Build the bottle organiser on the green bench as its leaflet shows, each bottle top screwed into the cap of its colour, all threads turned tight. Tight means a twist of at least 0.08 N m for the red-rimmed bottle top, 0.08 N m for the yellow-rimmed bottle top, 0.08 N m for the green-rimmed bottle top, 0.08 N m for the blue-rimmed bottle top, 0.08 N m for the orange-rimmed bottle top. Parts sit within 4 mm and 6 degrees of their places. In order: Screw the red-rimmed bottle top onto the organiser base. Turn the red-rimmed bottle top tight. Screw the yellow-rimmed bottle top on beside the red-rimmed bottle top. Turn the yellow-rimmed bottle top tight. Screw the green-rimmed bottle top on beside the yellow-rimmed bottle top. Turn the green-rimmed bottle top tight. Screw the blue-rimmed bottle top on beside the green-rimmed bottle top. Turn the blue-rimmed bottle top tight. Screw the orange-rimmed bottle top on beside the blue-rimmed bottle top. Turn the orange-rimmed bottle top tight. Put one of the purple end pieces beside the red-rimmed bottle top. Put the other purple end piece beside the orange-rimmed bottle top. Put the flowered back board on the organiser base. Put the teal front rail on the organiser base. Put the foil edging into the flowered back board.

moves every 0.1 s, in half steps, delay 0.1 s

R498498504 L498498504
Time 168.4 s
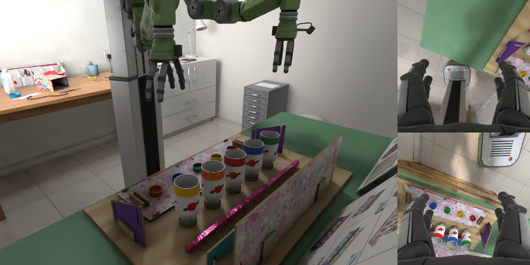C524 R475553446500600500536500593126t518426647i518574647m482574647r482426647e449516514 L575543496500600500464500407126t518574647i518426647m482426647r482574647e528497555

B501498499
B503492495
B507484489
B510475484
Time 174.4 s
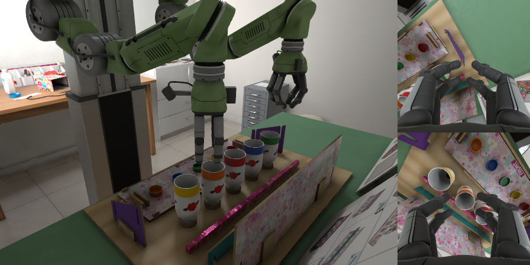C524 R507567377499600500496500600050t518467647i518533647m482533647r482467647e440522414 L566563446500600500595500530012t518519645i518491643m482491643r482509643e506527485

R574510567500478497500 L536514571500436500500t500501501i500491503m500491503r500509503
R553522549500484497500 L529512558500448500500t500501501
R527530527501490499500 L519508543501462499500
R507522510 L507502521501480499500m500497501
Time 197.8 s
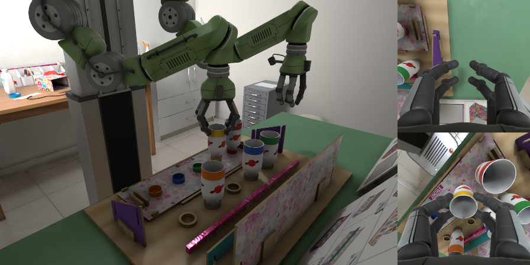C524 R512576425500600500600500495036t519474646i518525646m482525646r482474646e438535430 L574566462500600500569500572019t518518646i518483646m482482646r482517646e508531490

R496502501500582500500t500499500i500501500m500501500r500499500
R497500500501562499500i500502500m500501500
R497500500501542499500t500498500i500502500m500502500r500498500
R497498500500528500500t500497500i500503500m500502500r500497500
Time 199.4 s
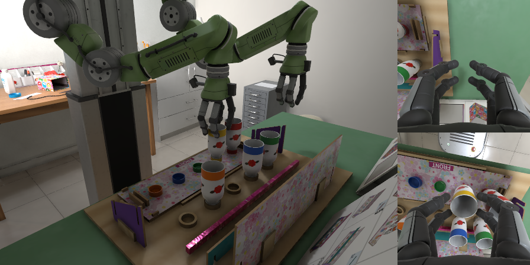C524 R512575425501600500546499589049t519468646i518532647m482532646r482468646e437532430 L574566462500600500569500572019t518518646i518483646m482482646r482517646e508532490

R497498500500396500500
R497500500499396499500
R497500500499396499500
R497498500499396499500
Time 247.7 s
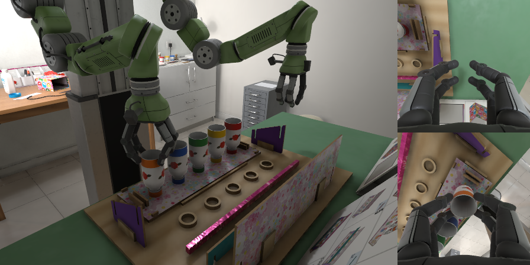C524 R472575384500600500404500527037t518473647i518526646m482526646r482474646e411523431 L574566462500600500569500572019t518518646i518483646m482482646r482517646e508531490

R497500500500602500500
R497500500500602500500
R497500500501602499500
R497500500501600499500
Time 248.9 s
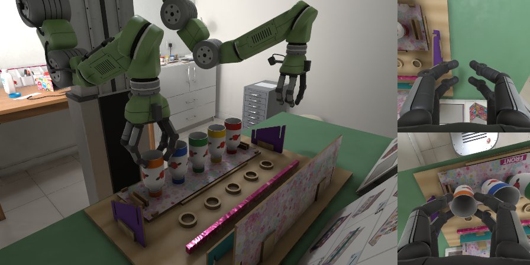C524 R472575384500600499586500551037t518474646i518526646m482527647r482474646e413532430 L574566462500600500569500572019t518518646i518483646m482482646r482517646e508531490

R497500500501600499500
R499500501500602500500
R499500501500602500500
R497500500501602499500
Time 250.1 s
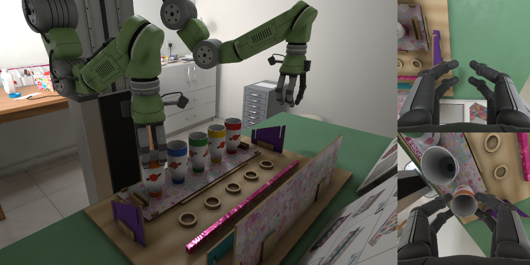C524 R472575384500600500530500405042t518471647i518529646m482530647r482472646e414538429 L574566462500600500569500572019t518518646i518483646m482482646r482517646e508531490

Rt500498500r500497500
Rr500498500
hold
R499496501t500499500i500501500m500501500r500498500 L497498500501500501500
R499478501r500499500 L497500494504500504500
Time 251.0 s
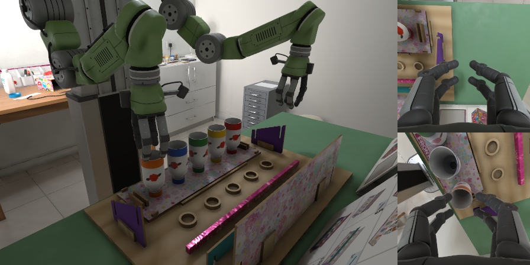C524 R472569381496600504548505412039t518473647i518528646m482527647r482473647e417532427 L573567459493599507569500572019t518518646i518483646m482482646r482517646e510526488

R508496451521412507500t500503499i500496499m500496499r500504499e546424452 L492502477515500516500
R506500449525410503500t500501500i500500501m500499500r500501500 L490504476517500517500
R506500449530410502500i500500501 L488504476518500519500
R505502451531410500500t500504499i500495499m500495499r500505499 L488502479517500517500
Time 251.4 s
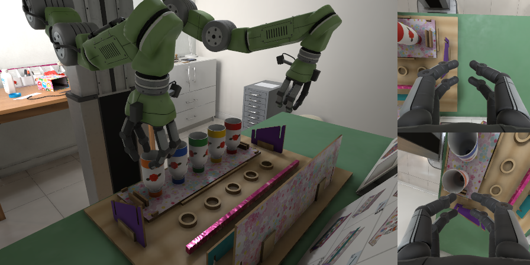C524 R474568370485597516591520464026t518480646i518522646m482521646r482479646e427516416 L571567454479596520569500572019t518518646i518483646m482482646r482517646e516516482

R503502452533410496500t500501500i500498500m500499500r500501500 L489502480515500516500
R503502452535412493500t500501500i500497500m500498500r500502500 L489502483514500514500
R503502452540414492500t500502500i500496499m500497499r500503499 L490502487511500511500
R503502455540418489500t501500500i500499500m500499500r500501500e555464427 L492502489508500509500
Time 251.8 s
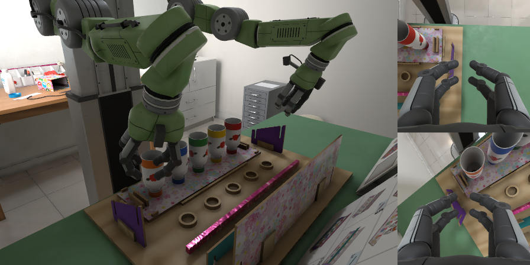C524 R475568359472592528592518534021t518482646i518519646m482519646r482481646e439504401 L568568450468590531569500572019t518518646i518483646m482482646r482517646e523507474

R505500459538428488500t500503499i500496499m500496499r500504499e547480434 L493500490507500507500
R503500475524454490500t500499501i500501501m500501501r500499501e532490458 L496498496503500506500
R499496493507484496500e511496486
R496496504 L496498504500500500500
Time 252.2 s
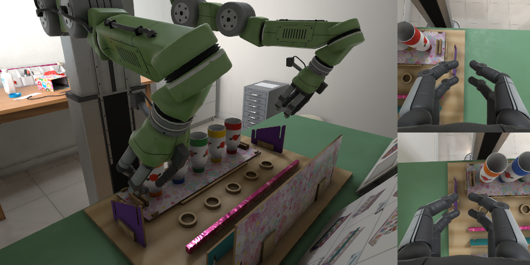C524 R476569352464587535569499572018t518483646i518516646m482517646r482483646e448498388 L568568448464587534569500572019t518518646i518483646m482482646r482517646e527503470

hold
hold
hold
hold
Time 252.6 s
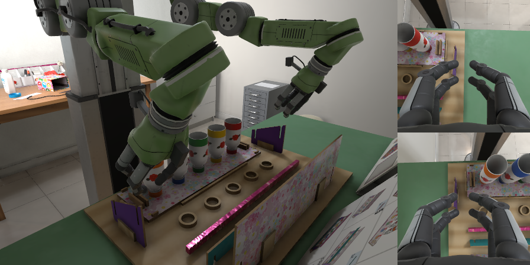C524 R475569352465587535570500572020t519482647i518517647m482518647r482482646e448498388 L567568448464587535569500572019t518518646i518483646m482482646r482517646e527503470

R500500500
R500500503
hold
R497498503
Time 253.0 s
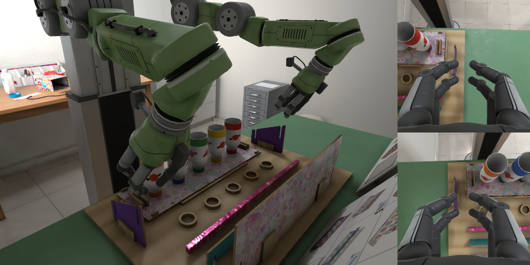C524 R476569352464587535570500572020t518482647i518517647m482518647r482482646e448498388 L568569448464587535569500572019t518518646i518483646m482482646r482517646e527503470

hold
R490502493 L490502493e501492493
R475510477 L476510476500498500500e495496486
R469528471500498500500t500502500i500499500m500499500r500501500 L469528469i500501500
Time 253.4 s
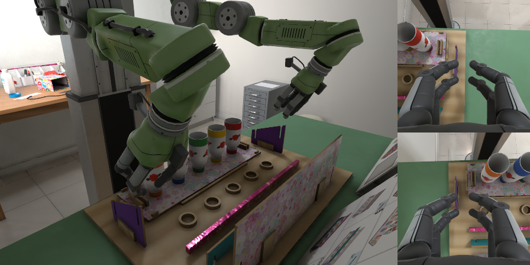C524 R475569351464587535570500572020t519482647i518517647m482518647r482482646e448499388 L566569447464587535569500572019t518518646i518483646m482482646r482517646e527503470

R476558481t500506498i500493498m500494498r500506498 L476558479t500496498i500506498m500506498r500494498
R487568490t500503500i500498500m500498500r500501500e501526493 L487568490t500499500i500501500m500501500r500499500e506532489
R496560499t500501500i500499500 L496558499t500496501i500504501m500504501r500496501
R500538503t500503499i500495499m500495499r500505499 L500540503
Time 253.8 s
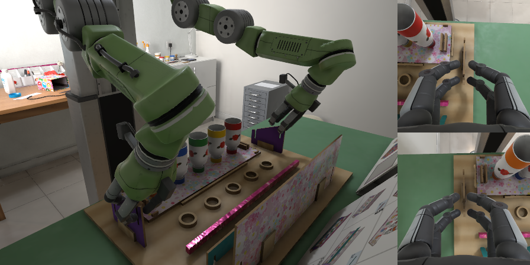C524 R470581347464587535569500572012t519486646i518514646m482515646r482485646e448504384 L562581442463586535569500572015t518516646i518485646m482485646r482515646e525508467

R499518504t500502500i500499500m500499500r500500501 L499520504t500496500i500504500m500504500r500496500
Rt500504500i500496500m500496500r500504500 Lt500494500i500506500m500506500r500494500
Rt500503501i500497501m500497501r500503501 Lt500494500i500506500m500506500r500494500
Rt500504500r500504500 Lt500495500i500505500m500505500r500495500
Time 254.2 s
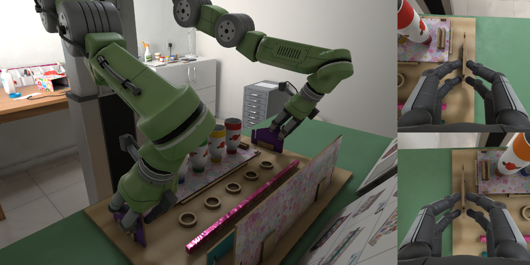C524 R471585347464587534569500572007t519489646i518511646m482512646r482487646e448506384 L562585442464587534569500573004t518510647i518490647m482489647r482510647e526511467

R499496501t500505500i500496500m500496500r500504500 L499496501t500499500i500501500m500506500r500494500
Rt500505500i500495500m500495500r500505500 Lt500495497i500508496m500508496r500492496
R500494503t500499500i500499500m500495500r500505500 L500494503t500489495i500516492m500515492r500485492
R497484503t500502499i500497499m500498499r500502499 L499482501t500486493i500521489m500520489r500480489
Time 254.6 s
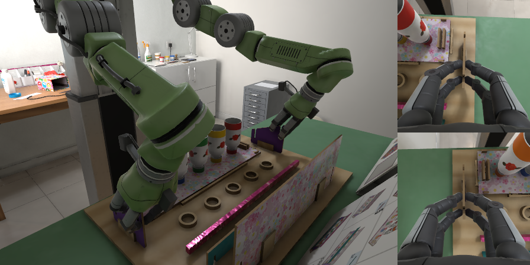C524 R471585347464587534569500572001t519492647i518509648m482509647r482491647e448506384 L562585442464587534569500573000t518508647i518492647m482492647r482508647e526511467

R497464503t500508497i500489495m500491496r500509496e496508507 L497464503i500520490
R497452517t500514494i500483492m500484492r500516492e491508517 L483454503
R498454547t500515493i500479489m500480490r500519490 L455454499
R498468575m500481490 L426468496
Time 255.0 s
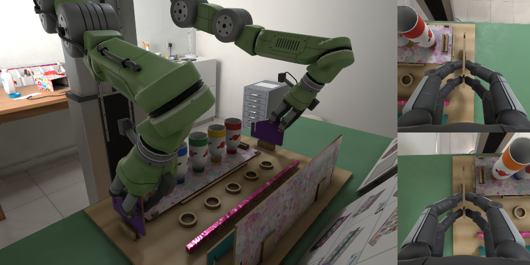C524 R471577349464587534569500572000t519493647i518508647m482508647r482493646e446507386 L560577442464587534569500573000t518507646i518493646m482493646r482507646e524508468

R498486592501502501500 L410486496
R498502586e482500551 L417502498e450502515
R499518559 L442518498e470506507
R501522533501500501500 L469522497e487510501
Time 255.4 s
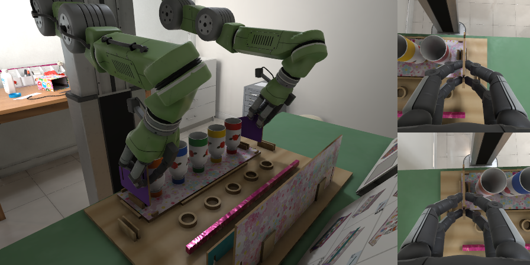C524 R470576367464587534569500572000t519494647i518508647m482507646r482493646e441507399 L543576441465587534569500572000t518507646i518493646m482493646r482507646e512507472

L489512497e499506499
R501502501
hold
hold
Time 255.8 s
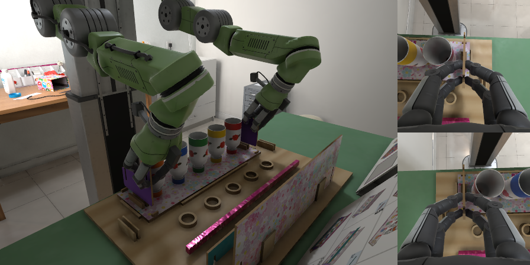C524 R471578369464587535569500572000t519494647i518508647m482507646r482493646e440509402 L541578440464587535569500573000t518507646i518493646m482493646r482507646e510508473

hold
hold
R497498503 L500498503
R497498503 L500498503
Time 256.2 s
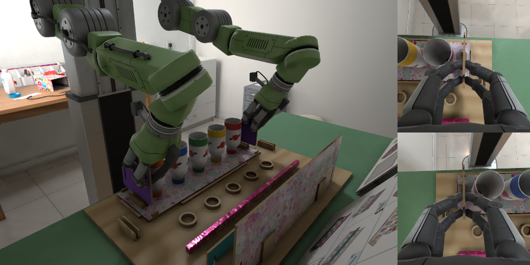C524 R471578369464587534569500572000t519494647i518508647m482507646r482493646e440509402 L540578441464587534569500573000t518507646i518493646m482493646r482507646e509508473

hold
hold
L497500503500502500500
R499502501 L499502501
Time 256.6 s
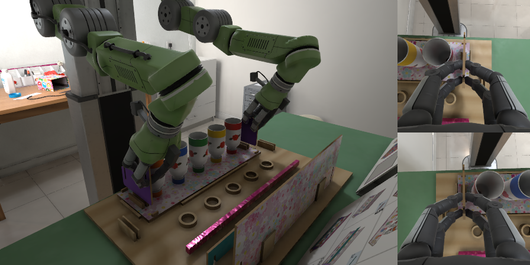C524 R471578369464587535569500572000t519494647i518508647m482507646r482493646e440509402 L541578441464587534569500572000t518507646i518493646m482493646r482507646e509508473

R499506501 L497504500
R500508500 L499508499
R500508500 L499510501
R499510501 L499510501
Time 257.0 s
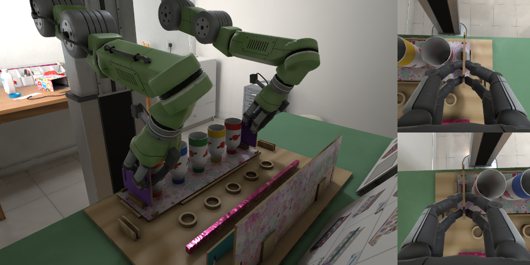C524 R471579369464587535569500572000t519494647i518508647m482507646r482493646e440510402 L540580441464587535569500572000t518507646i518493646m482493646r482507646e510509473

R499510501e504502496 L497510503
R497510503e504498496 L497510503
R497510503 L500510503
R499510501 L500510503
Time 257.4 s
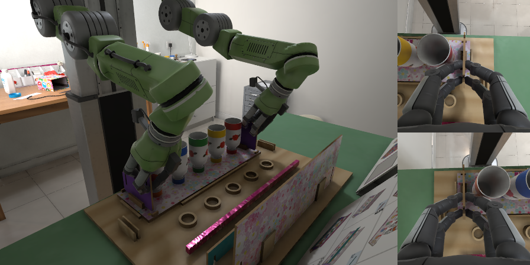C524 R471582369464587535569500572000t519494647i518508647m482507646r482493646e441510401 L540582441464587535569500572000t518507646i518493646m482493646r482507646e509511473

R499510501 L499508501
R499506501 L499506501
L499502501e503496497
Le503496497
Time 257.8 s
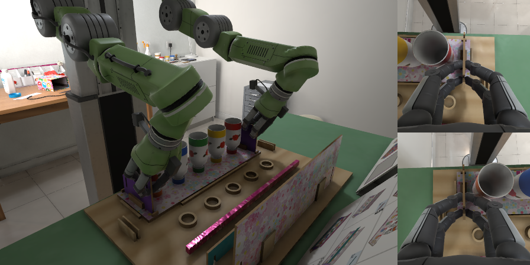C524 R471584369464587535569500572000t519494647i518508647m482507646r482493646e441511401 L541584441464587535569500572000t518507646i518493646m482493646r482507646e510512473

hold
R499498501 L499500501
hold
L499500501
hold
R499500501
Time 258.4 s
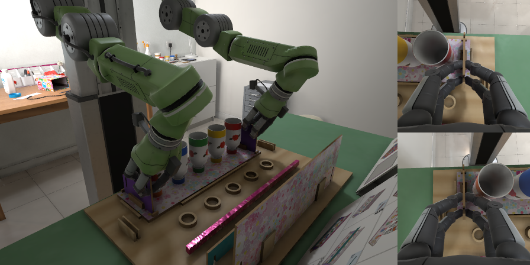C524 R471583369464587535569500572000t519494647i518508647m482507646r482493646e441511401 L541584441464587535569500572000t518507646i518493646m482493646r482507646e510511472

R499498501 L499498501
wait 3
Rt500508496i500487494m500488494r500511495 Lt500492496i500512494m500512494r500488494
Rt500501499i500498499m500498499r500502499 Lt500499499i500502499m500502499r500498499
Rt500499500i500501500m500501500r500499500 Lt500501500i500499500m500499500r500501500
Rt500499500i500501500m500501500r500499500 Lt500501500i500499500m500499500r500501500
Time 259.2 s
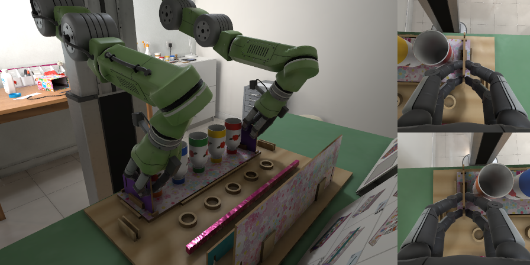C524 R471583369464587535569500572001t519492647i518509647m482508647r482492646e441511401 L541584441464587535569500572001t518508646i518492647m482492647r482508647e510511472

Rt500498500i500502500m500502500r500498500 Lt500502500i500498500m500498500r500502500
Rt500498500i500502500m500502500r500498500 Lt500502500i500498500m500498500r500502500
Rt500496500i500504500m500504500r500496500 Lt500503500i500497500m500497500r500503500
Rt500497500m500502500r500498500
Ri500504500 Lr500502500
Ri500504500
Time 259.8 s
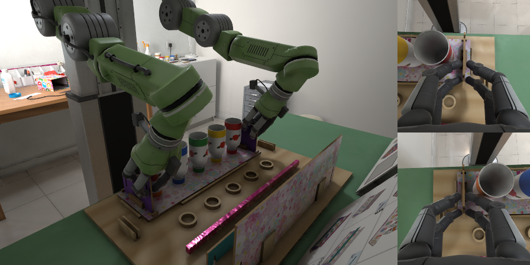C524 R471583369464587535569500572008t519488647i518511647m482512647r482488647e441511401 L541584441464587535569500572008t518512647i518489647m482488647r482512647e510511472

R501492501 L500492500499500499500i500498500
R506474497497500497500 L504474496497500497500
R510454490493498493500i500504501 L510452490493502496500
R519432482492496489500i500500501 L519432482489504491500
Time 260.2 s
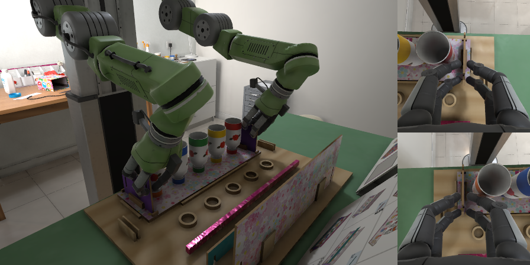C524 R472581368465587534569500572011t519487647i518514646m482512647r482488647e441510401 L541581440465587534569500572009t518513647i518487647m482487647r482513647e510510473

R534424472495484483500i500498500m500501500 L529426469483516491500
R557438458502456473500r500499500 L546438447475544500500
R576458446507432468500t500496500i500502500m500504500r500496500 L557458427467570507500t500504500i500496500m500496500r500504500
R584470437507418468500i500503500m500504500r500495500 L565470417466582508500
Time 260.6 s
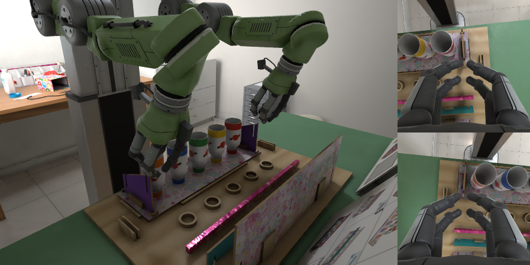C524 R480567362473593526556493583011t519487647i518514647m482513647r482488647e443502400 L548567432473593526581506559010t518513647i518487647m482487647r482513647e511503470

R586478439503412466500 L565476417465586504500i500497500m500496500
R583484442499410465500r500498500 L562482420465590498500
R578488449496410465500 L555488427466590494500t500501500
R573490451490410467500 L550492431469588488500
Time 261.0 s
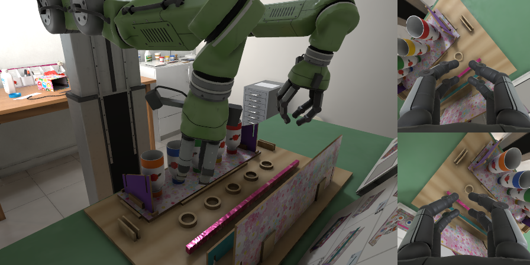C524 R499563347483597516492483598017t519483647i518517647m482516647r482483647e453497392 L563562413483597516598518495017t518516647i518483647m482483647r482516647e520497460

R564496457488418473500 L546498435472582486500
R553500465488434479500 L537500447479566487500
R537500475490454484500 L527500465486544489500
R517500489494478491500 L513500485493522493500
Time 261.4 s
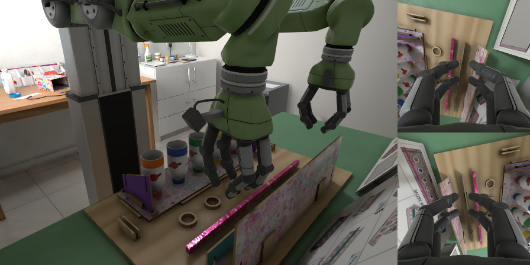C524 R514562338496600503435495576018t519483647i518517647m482517647r482483647e459494388 L574561399497600503578504438018t518517647i518483647m482483647r482517647e523494454

R501500499
hold
hold
hold
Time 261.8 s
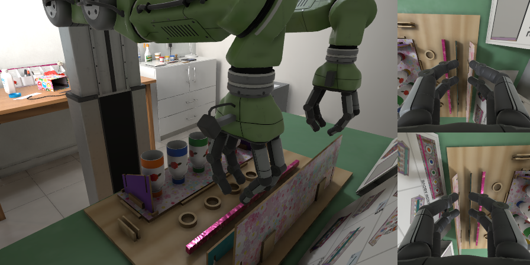C524 R517562336500600501428499569018t519483647i518517647m482517647r482483647e459495388 L576562396500600500572500430018t518517647i518483647m482483647r482517647e523495454

hold
R500502500 L499502501
R500504500 L499504501
hold
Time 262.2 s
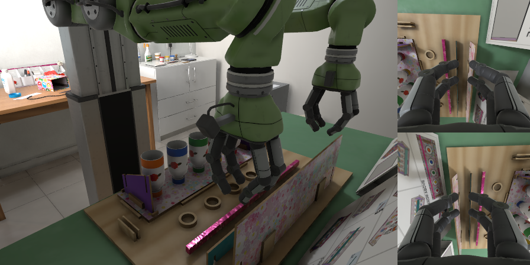C524 R517562335500600501428500569018t519483647i518517647m482517647r482483647e459495387 L576562396500600500572500431018t518517647i518483647m482483647r482517647e523495454

hold
hold
R513510487497500500500t500501500i500499500m500499500 L516512487t500499500i500501500m500501500r500499500
R527526473t500505498i500493498m500494498r500506498 L530526473499500501500t500496499i500506498m500506498r500494498
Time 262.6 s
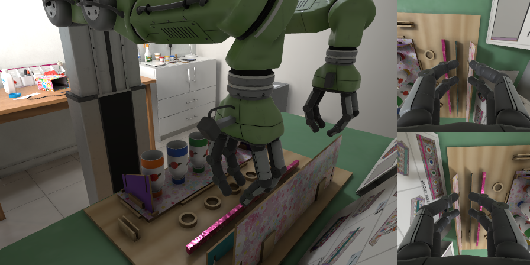C524 R517563335500600500428500569018t519483647i518517647m482517647r482483647e459495387 L576563396500600500572500431018t518517647i518483647m482483647r482517647e523495454

R523538480t500503500i500497500m500497500r500502500 L523538478t500498500i500502500m500503500r500497500
R510542493t500505500i500495500m500495500r500504500 L509544492t500495500i500504500m500505500r500495500
R499528501i500496501r500503501 L497528503i500503501r500496501
R493506504t500505500i500495500m500495500r500504500 L494506506t500495500i500504500m500505500r500495500
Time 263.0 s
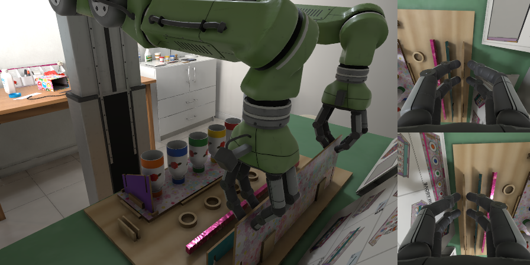C524 R522572331499600500428499569008t519488647i518512647m482512647r482486646e465493383 L581572392499600501572501431010t518513647i518487646m482487647r482512647e529492448

Rt500505500i500494500m500495500r500504500 Lt500495500i500505500m500505500r500495500
Rt500505500i500494500m500495500r500505500 L496496507499500499500t500495500i500505500m500505500r500494500
Rt500499500i500499500m500499500 L499496504t500495500i500505500m500501500r500499500
R499498501t500502499i500497499m500498499r500501500 Lt500497498i500505498m500506497r500494497
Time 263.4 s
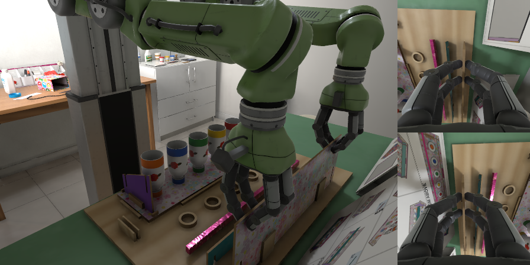C524 R521571331500600499428500569001t519491648i518508648m482509647r482491647e464494383 L580572392500600500572500431001t518508647i518491647m482491647r482508648e529493449

R499496501t500508497i500489495m500491496r500507497 L499496501t500492495i500512493m500514493r500486492
R499488501t500513494i500482491m500483492r500515493 L497488503t500488493i500519489m500521489r500480489
R496468504t500516492i500478488m500479489r500519490 L496466504t500487494i500519490
R494442506 L494442506t500488494
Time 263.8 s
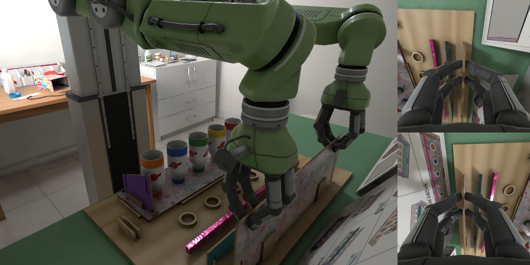C524 R521570331500600500428500569000t519492647i518507647m482507647r482492646e464494383 L580570392500600500572500431000t518507646i518492646m482492646r482507646e529493449

R490418510 L490418513
R481406518499500499500 L483406520499500499500
R461424538497500497500 L463424536497500497500
R443448556497500497500 L443450556497500497500
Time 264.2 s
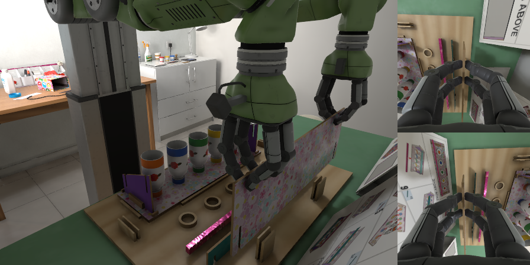C524 R519553333502600498428502569000t519493647i518507647m482507646r482493646e461491386 L578553394501600498572498431000t518507646i518492646m482492646r482507646e526491452

R428462570496500496500 L428462570496500496500
R418464577494500494500 L421464577496500496500
R414468581496502496500 L416468580496500496500
R416470580496502496500 L416470580497500494500e427530577
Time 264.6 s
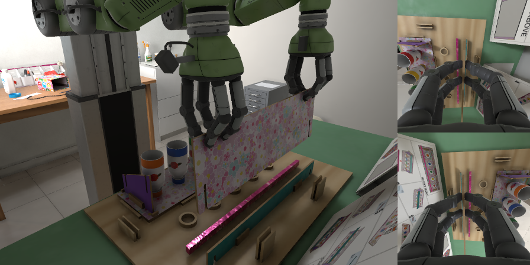C524 R503544348506600493428509569000t519493647i518507647m482507646r482493646e445497401 L563544409506600494572491431000t518507646i518492646m482492646r482507646e511497468

R416478580496500496500 L417478581497500494500
R416486580496500496500e459512538 L417486581496500496500e431550576
R417494581496500496500e466514531 L416494582496500496500e434562576
R414506584494500494500 L416504582496500496500
